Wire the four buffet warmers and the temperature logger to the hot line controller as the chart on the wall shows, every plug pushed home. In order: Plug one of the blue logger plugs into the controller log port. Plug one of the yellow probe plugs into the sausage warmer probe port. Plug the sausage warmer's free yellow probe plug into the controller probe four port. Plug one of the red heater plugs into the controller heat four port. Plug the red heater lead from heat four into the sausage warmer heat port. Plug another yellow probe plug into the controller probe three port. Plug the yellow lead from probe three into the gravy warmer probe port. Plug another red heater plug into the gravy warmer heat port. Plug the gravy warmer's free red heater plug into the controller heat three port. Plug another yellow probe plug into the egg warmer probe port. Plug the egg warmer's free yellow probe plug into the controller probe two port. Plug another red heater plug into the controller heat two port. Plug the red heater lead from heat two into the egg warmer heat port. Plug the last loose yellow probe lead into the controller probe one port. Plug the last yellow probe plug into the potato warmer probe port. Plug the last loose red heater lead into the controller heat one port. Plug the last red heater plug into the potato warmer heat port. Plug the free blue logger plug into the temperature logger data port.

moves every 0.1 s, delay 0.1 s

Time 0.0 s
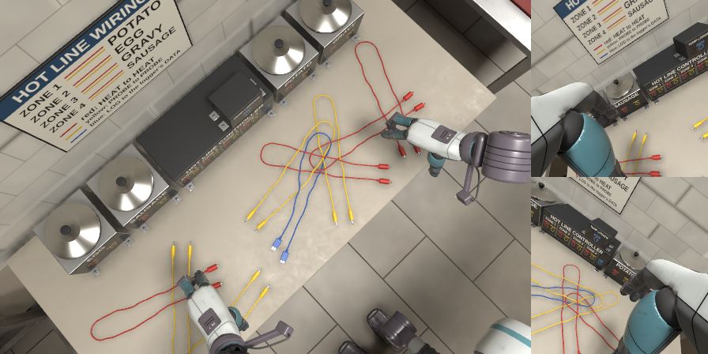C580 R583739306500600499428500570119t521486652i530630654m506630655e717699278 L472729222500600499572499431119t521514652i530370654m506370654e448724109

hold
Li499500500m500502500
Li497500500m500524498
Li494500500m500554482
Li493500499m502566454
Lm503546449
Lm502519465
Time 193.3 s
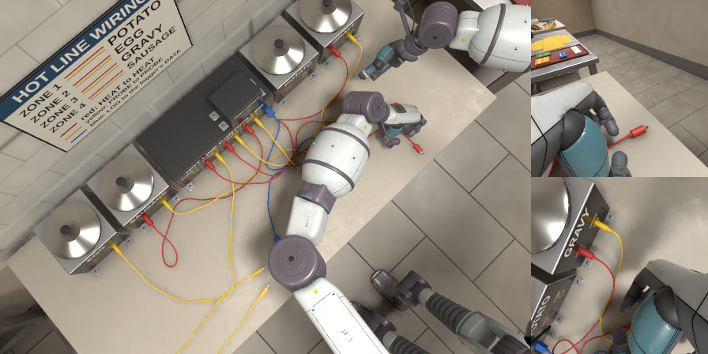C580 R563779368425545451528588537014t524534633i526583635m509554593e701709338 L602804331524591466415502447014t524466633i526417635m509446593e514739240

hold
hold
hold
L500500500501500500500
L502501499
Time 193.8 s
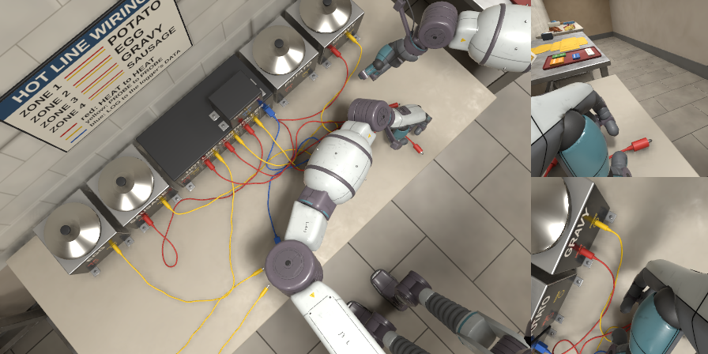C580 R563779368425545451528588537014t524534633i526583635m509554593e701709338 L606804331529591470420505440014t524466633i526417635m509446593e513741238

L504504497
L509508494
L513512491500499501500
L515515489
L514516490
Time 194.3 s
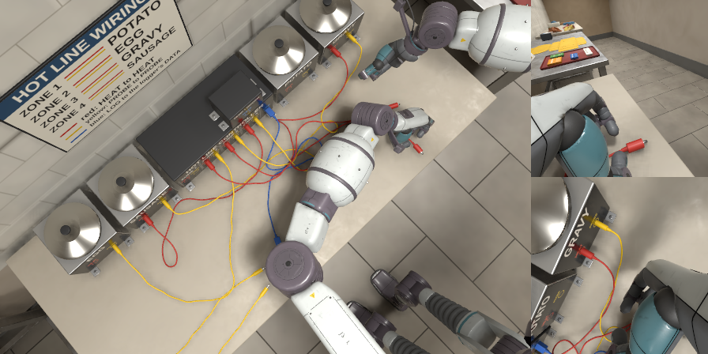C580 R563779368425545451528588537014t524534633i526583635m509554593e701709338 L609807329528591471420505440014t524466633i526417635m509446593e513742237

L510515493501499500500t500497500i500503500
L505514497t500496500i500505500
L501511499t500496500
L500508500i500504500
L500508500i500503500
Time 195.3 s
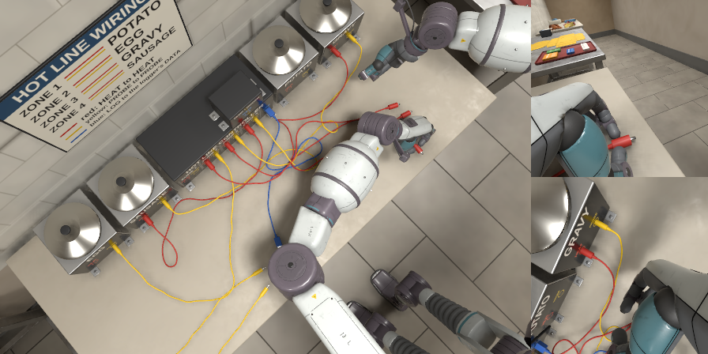C580 R563779368425545451528588537014t524534633i526583635m509554593e701709338 L613814326528592471421505439005t526461632i526424635m509446593e514745236

Lt500487495i503514493
Lt500485495i503514492m500500496
Lt500485495i502514493m500500496
Li502515493m500500496
Lt500485495m500500496
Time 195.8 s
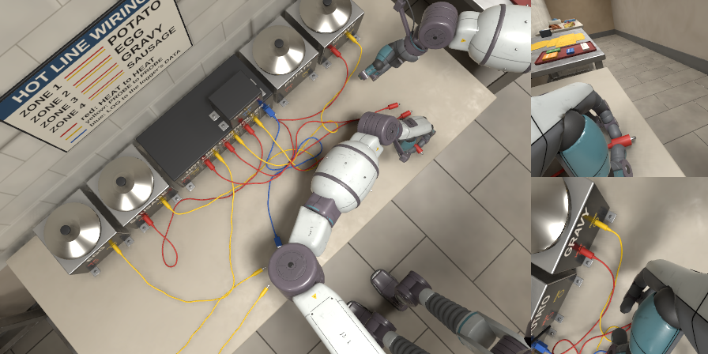C580 R563779368425545451528588537014t524534633i526583635m509554593e701709338 L613814326528592472421505439000t526458630i528429634m509446587e514746236

L501505500m500500496
L501503500
L501501500t500484494m500500497
L501495500
L499489498500501499500t501484493m500499498
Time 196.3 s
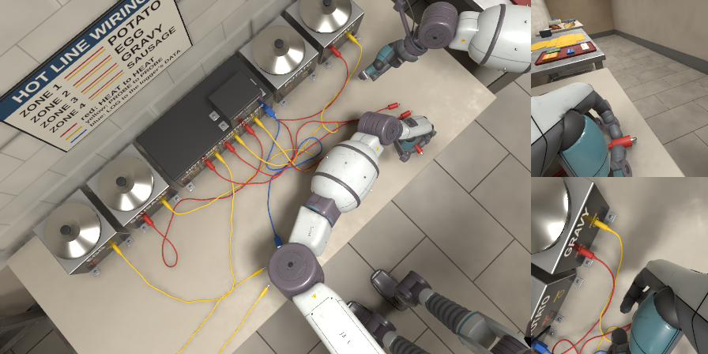C580 R563779368425545451528588537014t524534633i526583635m509554593e701709338 L613813326528592472421505439000t526458632i529429635m509446582e514746236

L489485493500503500500t502486493i501514492m500499498
L477486485499505500500t502490495i500510495m500499498
L463490476499508501500t502493497i499507497m500499498
L454494469499510501500t502491496i499508496m500499499
L448496466499511501500t502489495i501510495
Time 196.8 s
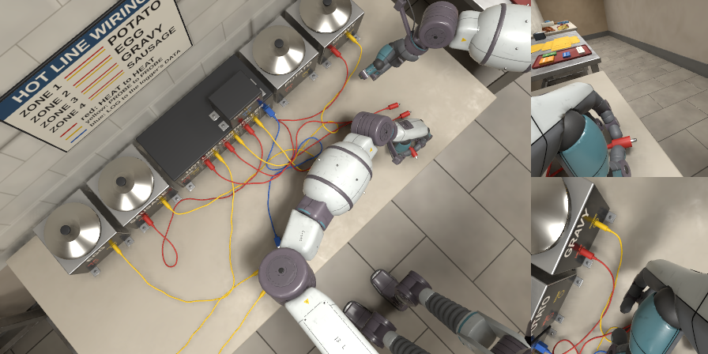C580 R564779368425545451528588537014t524534633i526583635m509554593e701709338 L605808321525592470417504444001t525458632i528429635m509445578e507742232

L448497465498512501500t502487493i501512493
L448497465498512501500t502485492i502513492
L448497465498512502500t503484492i503515492
L447498465498512502500
R499500499 L447498465499512502500t503482491i503517491
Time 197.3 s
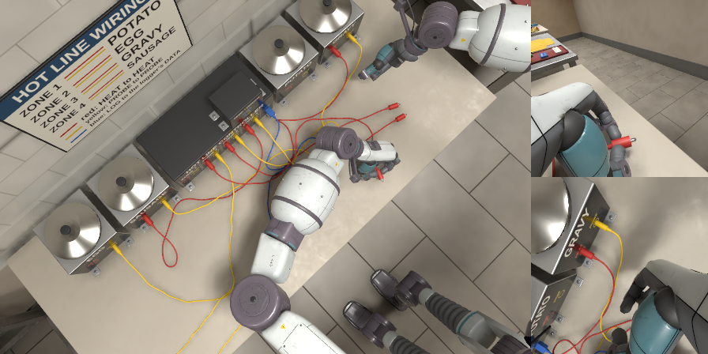C580 R563779368425545451528588537014t524534633i526583635m509554593e701709338 L578806303517592465408502461001t525458632i527429635m509444578e492739218

R493501493 L447498465498512501500m500500501
R484502486 L447497465498512502500
R470504474 L447497465498513502500
R458505463e472508509 L447497465499514502500
R449505456 L446498466499515502500
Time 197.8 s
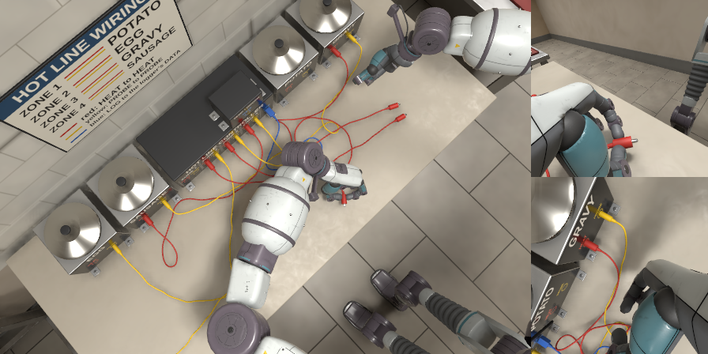C580 R558780363425545451528588537014t524534633i526583635m509554593e698711340 L551805286507592462402499481001t525458633i532430635m509444579e481733203

R447504454 L445498468499516503500
R447506453 L446498469499517503500
R447506453 L446497469499517503500t504481490
R447506454e451514506 L446497468499517503500
R447505453e448513504 L445497468499517503500
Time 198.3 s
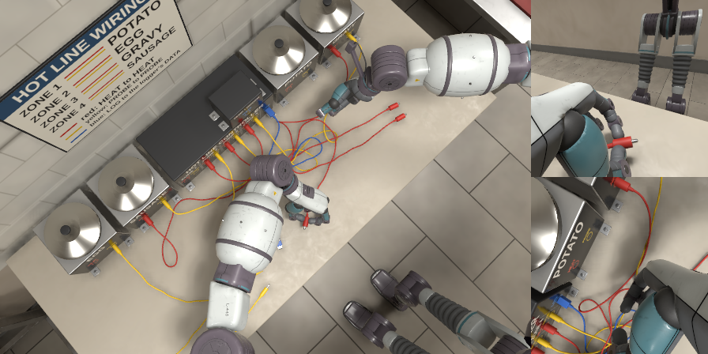C580 R528783337426545450528588537014t524534633i526583635m509554593e672720345 L521803268492593463401495511001t525458633i532430635m509444579e472725190

R447505453e446513502 L445498467499517503500
R447506452 L445498468500517503500
R447505453 L445497469500518503500
R447504454 L445497469500520503500
R447506454 L444497470500520504500t505481489i499517490
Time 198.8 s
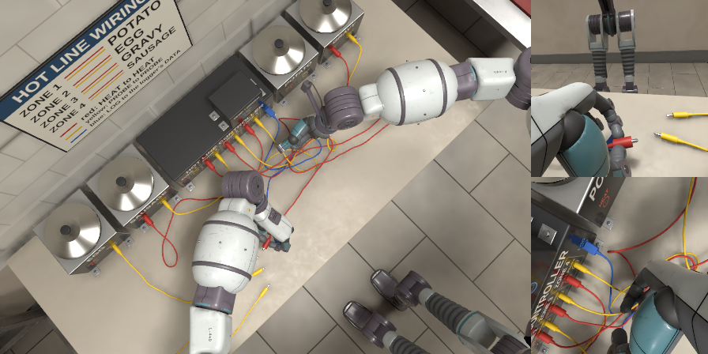C580 R501785314426545450528588537014t524534633i526583635m509554593e644727344 L492802252478593469409491540000t525458633i532429635m509444579e467719178

R447506453e439510487 L444498470501521504500e492479478
R447506453 L443498470501521503500e491469480
R447504453 L443497469501521503500t504481490i503515492e492469478
R448506453 L443497470502521503500e493478474
R448506453 L443498471502522503500e494484470
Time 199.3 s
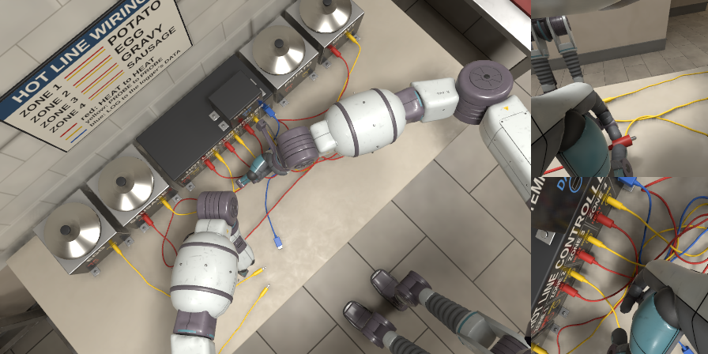C580 R477787292426545450528588537014t524534633i526583635m509554593e619731338 L466801239466592481426487566000t527458632i528429635m509444579e464708170

R447506453 L442498472502524503500i500517490e496486469
R446504454 L441497473503525503500e497486467
R447503454500501500500 L441497473503526502500e498485464
R449507453 L441499473503526502500i503516491
R449505455 L442498476503527502500
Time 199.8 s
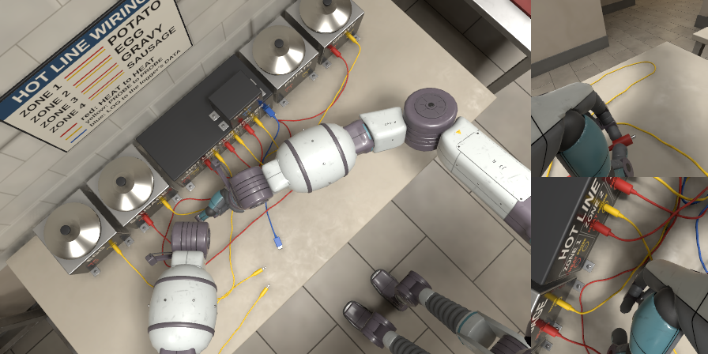C580 R449790269426545450529588537014t524534633i526583635m509554593e589734322 L436801226460592501460481590000t528457632i527429636m509444579e462701153

R452504459 L443497479504528502500
R464504468 L445499481504529501500i495519487
R477504479 L447498483504529501500
R489501492 L450497488504530501500
R497500499 L455498493504530501500t505481490i500516491
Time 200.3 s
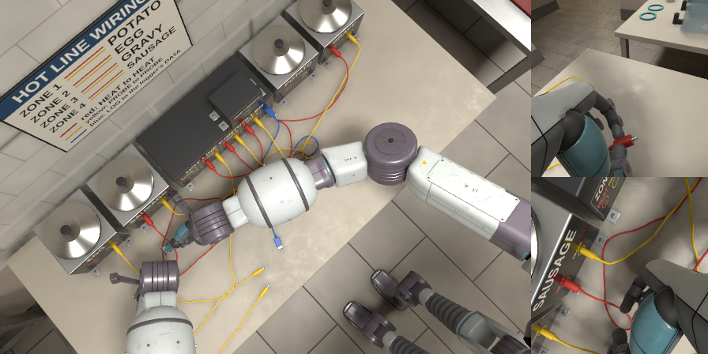C580 R429792250426545450529588537014t524534633i526583635m509554593e568734303 L408800217467591525506475597000t527458633i530430636m509444579e462697135

L463500502504530500500
R501501501 L472502510504530499500
L478502517504529499500
L480503520504528499500
L481503522503522499500
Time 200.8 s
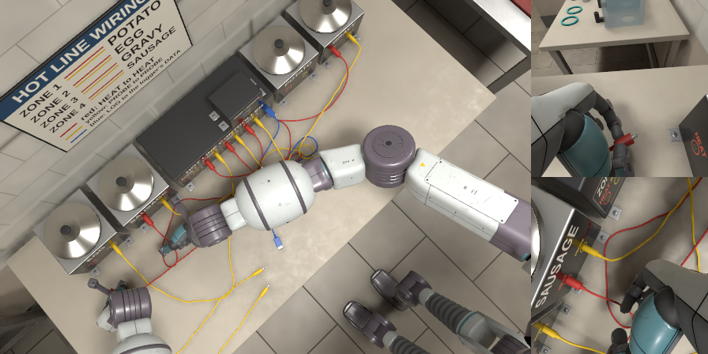C580 R428792249426545451529588537014t524534633i526583635m509554593e568734302 L391801221490589544556468577000t529457633i531429636m509444579e464698128

L482505521503516499500
L485505518502508500500
L489505512
L494502507t502483491i499515491
Lt502486492i499513492m500500499
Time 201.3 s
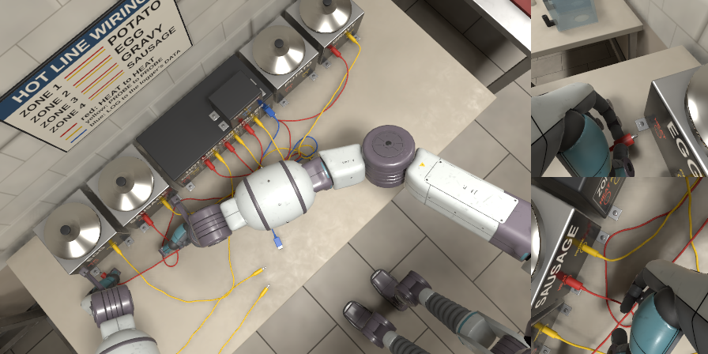C580 R428792250426545451529588537014t524534633i526583635m509554593e568734302 L384803229500588547569466564000t529457633i531429636m509444579e463700134

Lt501487494i500510494
Lt500488494i501509495
L500500500500501500500t499491496i501507497
hold
hold
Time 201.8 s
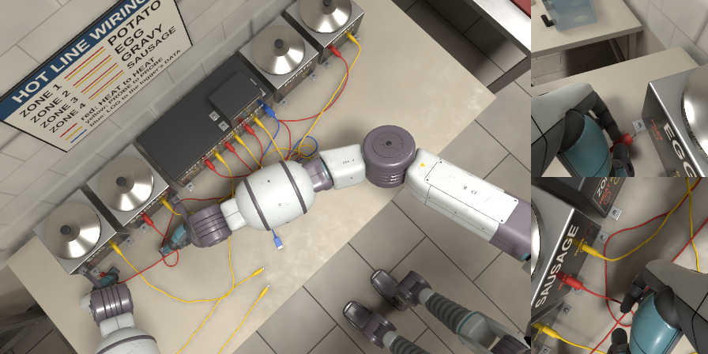C580 R428792249426545451529588537014t524534633i526583635m509554593e568734302 L384803230500588548569466563001t529458633i527429636m509444578e463700134

hold
L498500502500503500500
L496501503500507500500
L494502505499512499500
L492503506499514499500e499500507
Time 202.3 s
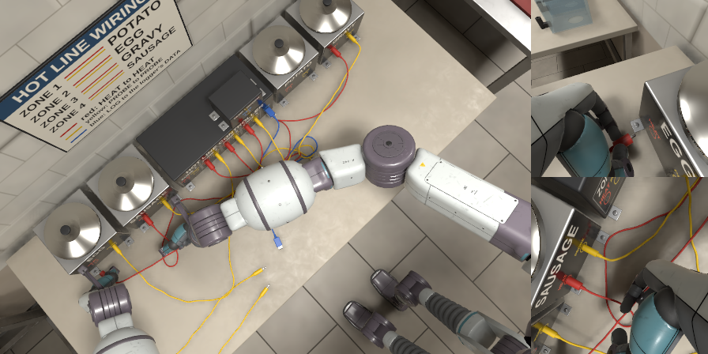C580 R428792250426545451529588537014t524534633i526583635m509554593e568734302 L383803231503588547573466559001t528458633i527429636m509444578e463701135

L491502508500511500500t500491495i502509495m500500501
L490501509500506500500t500489494i502510494
L492500509
L493500508500500500500t499491496i501507496
L495501505500497501500i501508496
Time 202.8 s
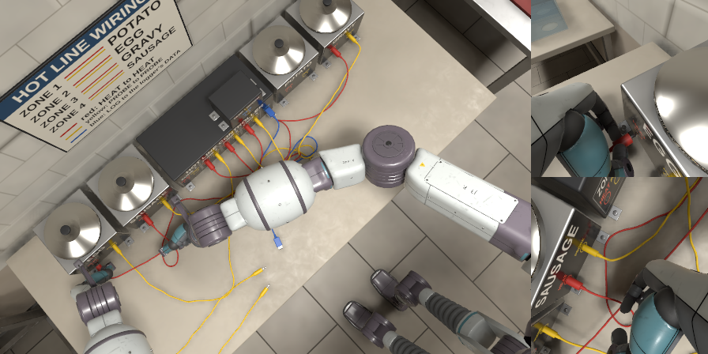C580 R428792250426545451529588537014t524534633i526583635m509554593e568734302 L379804235511588546580465548001t528458633i527429636m509444579e462701140

L496500504500496501500i501508496
L497499503500495500500t500490495i502510495
L497499504500495500500t501488494i502511494
L497499505500495500500t502486493i503513493
L497499505500495500500t503485492i503515492
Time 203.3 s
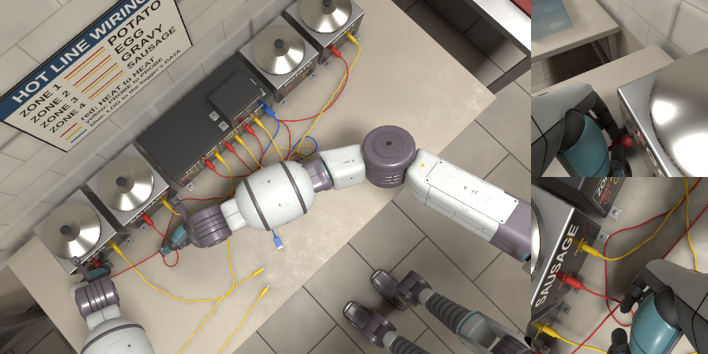C580 R428792249426545451529588537014t524534633i526583635m509554593e568734302 L377804236507588546577466554000t526457633i527428636m509444579e462702143

L496499505500496500500t503483491i503516491
L496499506t504482490i503517490
L496499507500498500500
L495499507500498500500
L495499507500498500500t503483491i504518489
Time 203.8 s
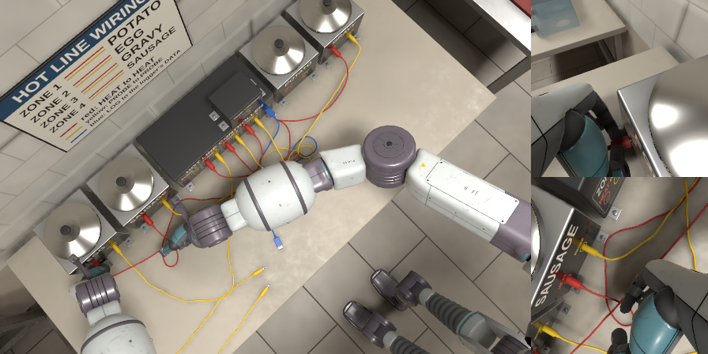C580 R428792249425545451529588537014t524534633i526583635m509554593e568734302 L377804237504589546573466559000t524457633i527429636m509444579e462702145

L495499507
L495499507501499500500
hold
L496500505500500500500
hold
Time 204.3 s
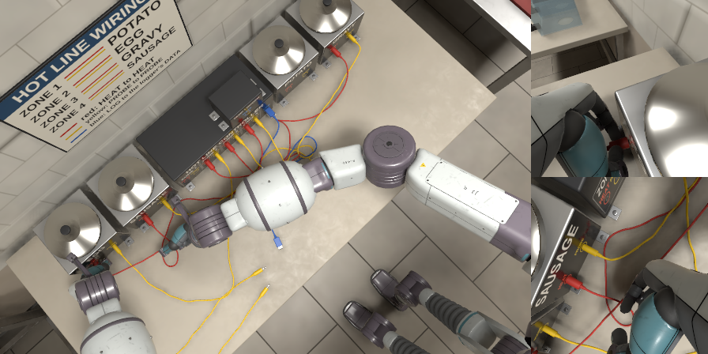C580 R428792249425545451529588537014t524534633i526583635m509554593e568734302 L376804238503588547572465560000t522457632i527429636m509444579e462703146

Lt504484492i503517490
Lt502492497i502508496
L498499503t499500500i499500500
Lt500501500
Li499499500
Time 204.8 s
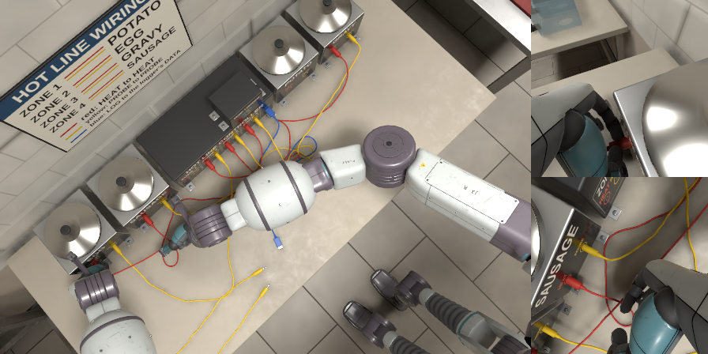C580 R428792249425545451529588537014t524534633i526583635m509554593e568734302 L376804238503588547572466560001t521457632i528429636m509444579e462703147

L500501501t501501500i499499500
Lt500502500i499498500
Lt501506500i499494499m500500501
Lt502510501i499488499m500501507
Lt502508501i499491499m500500507
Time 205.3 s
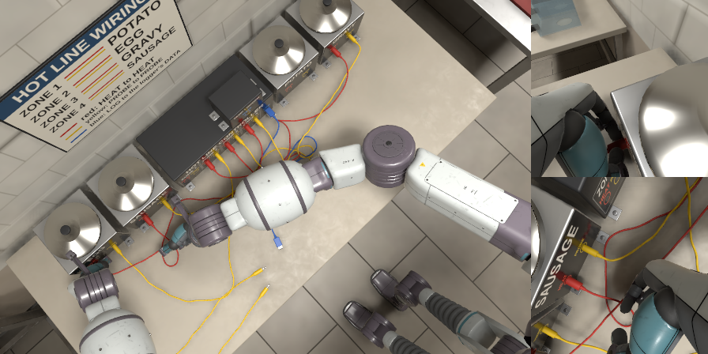C580 R428792250426545451529588537014t524534633i526583635m509554593e568735302 L375804239503588547572466560006t522461633i526425636m509444579e462703147

Lt501503500i499496500m500500507
Lt501499500m500500507
Li500501500m500501506
hold
L501500499t500499500m500500502
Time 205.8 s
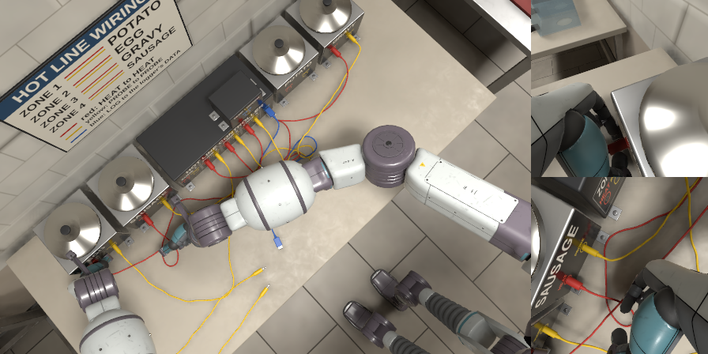C580 R428792250426545451529588537014t524534633i526583635m509554593e568734302 L375804239503588547572466560015t524467633i526417635m509445591e462703147

L501500498
L501499498
L502494495
L502487490
L502483488
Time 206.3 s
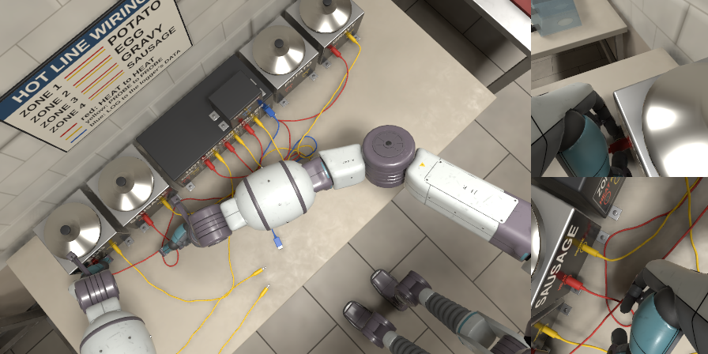C580 R428792250426545451529588537014t524534633i526583635m509554593e568735302 L376803238503588547572466560014t524466633i526417635m509445593e462702146

L502484489
L502489493
hold
hold
hold
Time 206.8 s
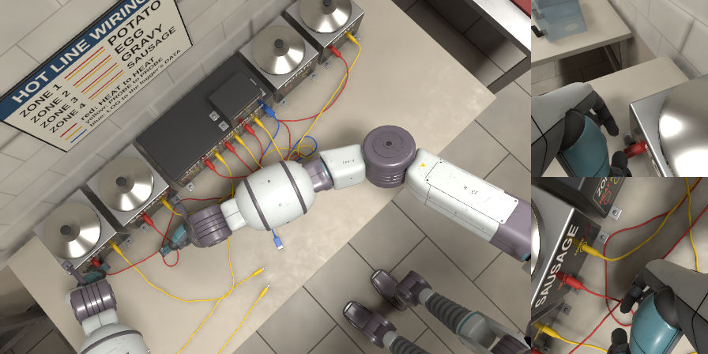C580 R428792249426545451529588537014t524534633i526583635m509554593e568734302 L377797233503588547572466560014t524466633i526417635m509445593e462699139

hold
R507498506 L509498497500503500500t500499500i500502500
R517496515 L521495494500508501500
R531493530 L539491488499514502500t500494498i501506498m500500497e507487460
R543491540 L554488485499520503500t499500500i500501500m499500500e511486448
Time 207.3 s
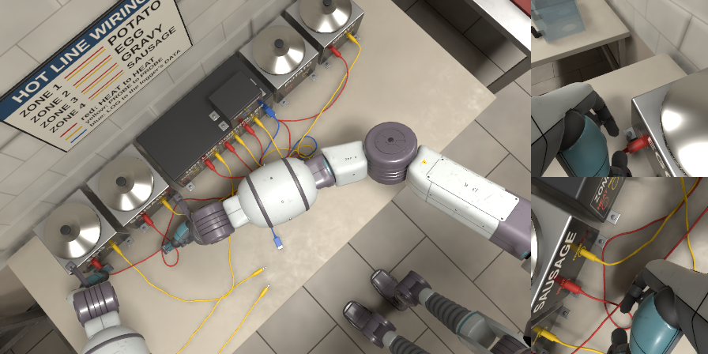C580 R431792252426545451529588537014t524534633i526583635m509554593e571734305 L380797232505588546575466557013t524466633i526419635m509445593e463698135

R551492547 L565488484500525504500t500497499i500503499m500500499e515489441
R554495549 L570493485500528503500t500502501i500498501m500500502e517494444
R554496550 L571495487500530503500e519496447
R553497551 L570497490500531503500e519498454
R554501550 L571501492501532503500e519501459
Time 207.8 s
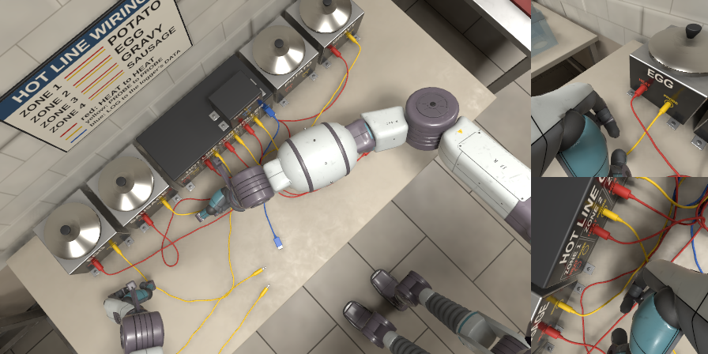C580 R455788275425545451529588537014t524534633i526583635m509554593e596733326 L412792224517590540594473521010t524464633i526420635m509445593e470693108

R554500551500499500500 L572502495502533503500e518502465
R554501551 L572506497502535503500
R554503551 L572509499503536502500
R552505548 L570512502504537502500
R548507545e553492513 L568516505504537502500
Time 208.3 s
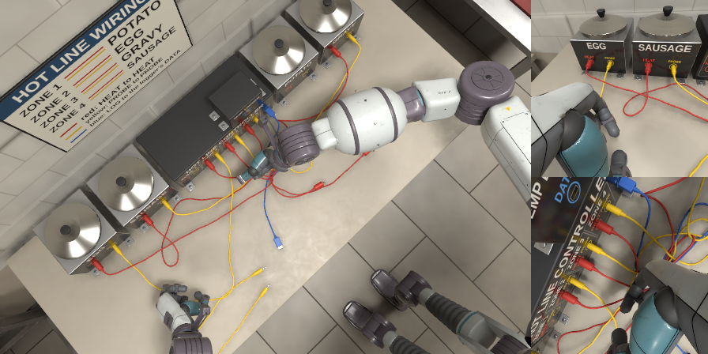C580 R483789300425545451529588538014t524534633i526583635m509554593e627731340 L449793221531591528591480464011t524465633i526420635m509445593e478694092

R536505535e540492509 L563520510504536502500
R524505523e526495505 L555522513504533501500e490501517
R511504511 L541520512504526500500
L525514510503518499500
L512509505
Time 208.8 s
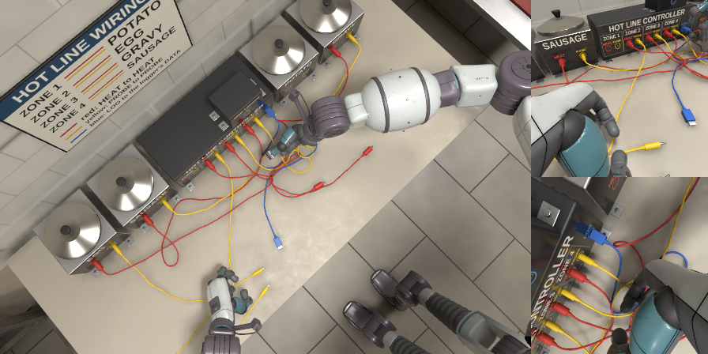C580 R499791316425545451529588537014t524534633i526583635m509554593e645729344 L480802225539591513558487419011t524465633i526420635m509445593e476695094

L504503502501503499500
hold
L500500500
L500501501
L503503504
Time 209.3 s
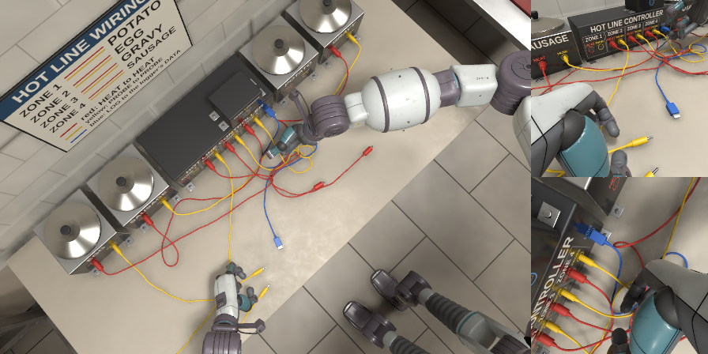C580 R499791316426545451529588537014t524534633i526583635m509554593e645729344 L483804226541591512551488415011t524465633i526420635m509445593e475696097

L507506507
L512511511
L515514514t500498500i500501500
L513516513t500495500i500505500
L508516508
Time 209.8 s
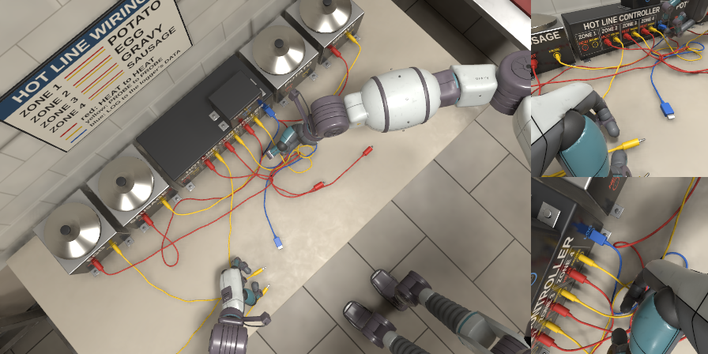C580 R499791316426545451529588537014t524534633i526583635m509554593e645729344 L487808230541591511551488415011t524464633i526420635m509445593e473698102

L503512503
L501508500t500501500i500500501
L500504500t501499499i501504499m500500499
Lt500502500i500501500m500501500
Lt500498500m500501500
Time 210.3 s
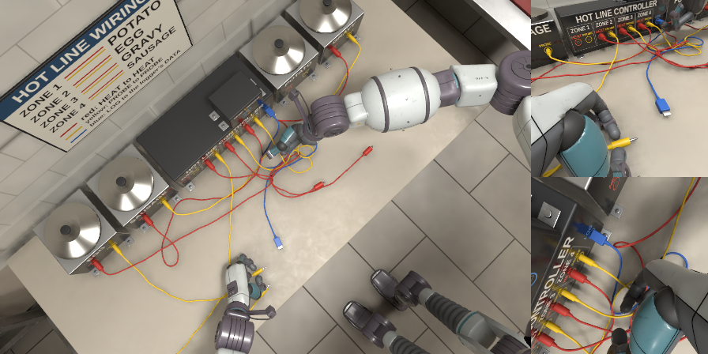C580 R499791316426545451529588537014t524534633i526583635m509554593e645729344 L489813232541591512551488415004t524460633i527425635m509445593e471702105

Li499498501m500500501
hold
L499502499i500497501
L499504499
L499505500i499497502
hold
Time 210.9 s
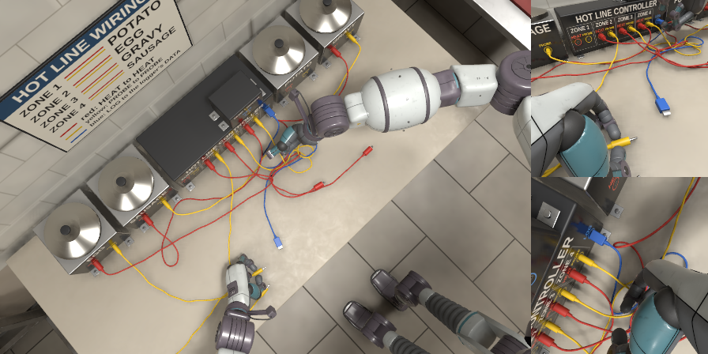C580 R499791316426545451529588537014t524534633i526583635m509554593e645729344 L489813232541591512551488415002t524459633i527427634m509446593e471702105

Li499496503
Li499495504
hold
L499504500500500500500i498494504
L498505501501500501500i498493504
L496506504504500503500i498493505
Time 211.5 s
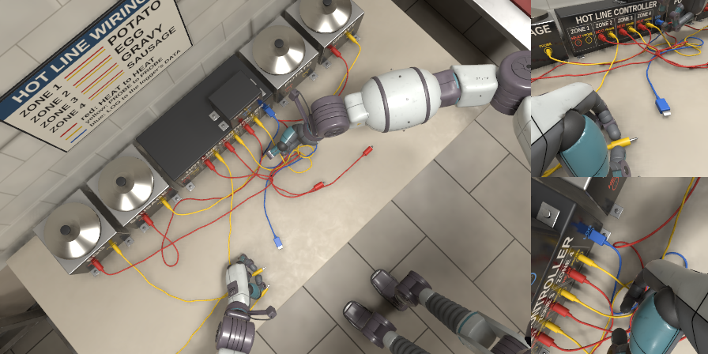C580 R499791315426545451529588537014t524534633i526583635m509554593e645729344 L489814232540591513551490414001t524458633i527427634m509446593e471702105

L495507507508499505500
L495508507509499505500t500496500i500500502
L495509506507500504500i500503501
L496509505504500503500i501504500
L497508503t498499500i500502499m500500499
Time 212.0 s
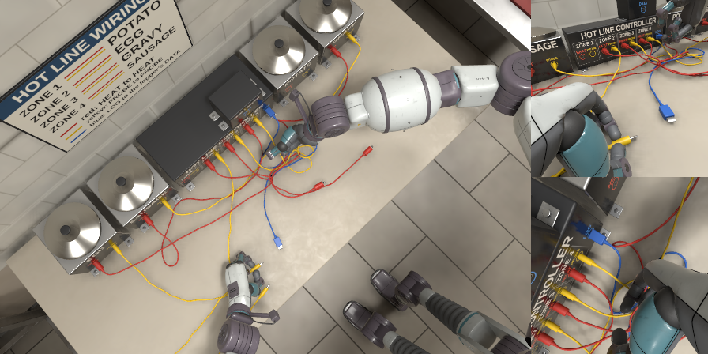C580 R500791315426545451529588538014t524534633i526583635m509554593e645729343 L487814236533591524551504414000t526456631i527429635m509446593e474708102

Lt499492497i501508495m500500496
Lt500486494i503514492
L498506500501500500500t500485494i503515492m500500496
L498503500t500484494m500500496
R499500501 L498496501m500500496
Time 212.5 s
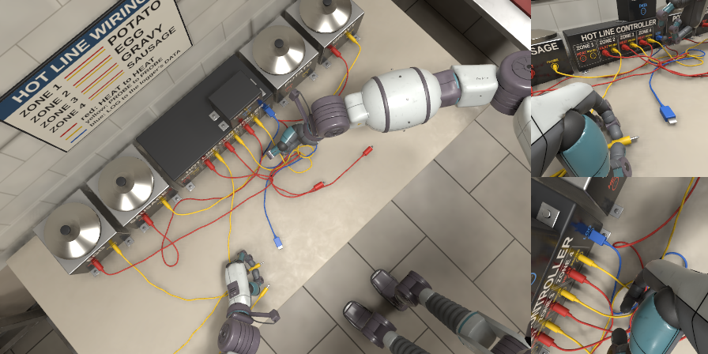C580 R499791315426545451529588537014t524534633i526583635m509554593e645729344 L487814236533591525551505414000t527455631i530430634m509446589e474709101

L498488502500499500500i501515491m500500496
L497475506499495500500m500500496e500489497
L495463510498490499500t501489494i501512493m500500496e500488498
L493453517497484498500t502492496i502509495m500500496e498489502
L491450522496479497500t502490495i502510494m500500496e495492509
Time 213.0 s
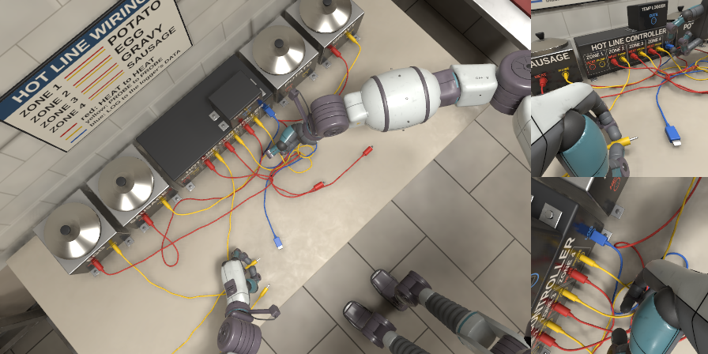C580 R499791316426545451529588538014t524534633i526583635m509554593e645728343 L485800240531591527562502422000t524454632i527430635m509445581e474705100

L488452526495475497500t502488494i502512494m500499497e490494519
L486458529495473497500t502486492i503513492
L486467530495472496500t502484491i503515491
L486473531496472495500
L486480531496471495500t503483491i501517491
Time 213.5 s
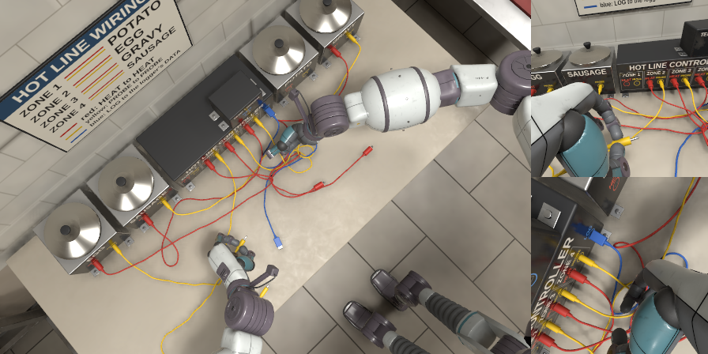C580 R499791316426545451529588537014t524534633i526583635m509554593e645728344 L478782253524592532588492454000t525454632i531430635m509444578e470703110

L486486531496471495500e485501553
L486493531497471494500e487501555
L486498531497471494500
L486506530498471494500
L486509531499471494500
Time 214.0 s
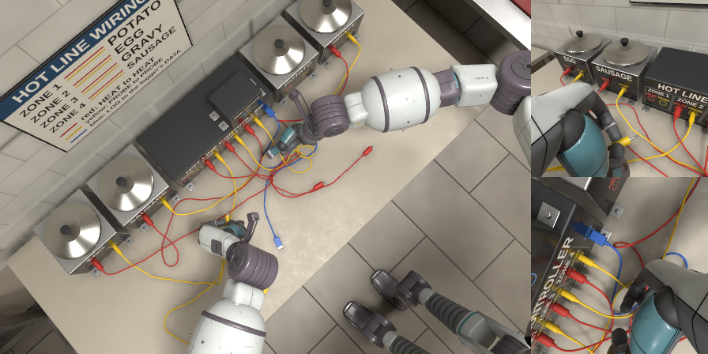C580 R499792316426545451529588537014t524534633i526583635m509554593e645728343 L471777268517591538598481503000t525454632i527430635m509444578e463704135

L486518531500471494500
L486526530500471494500
L486536529501472494500
L487544529501474495500e508525547
L486544527501478496500
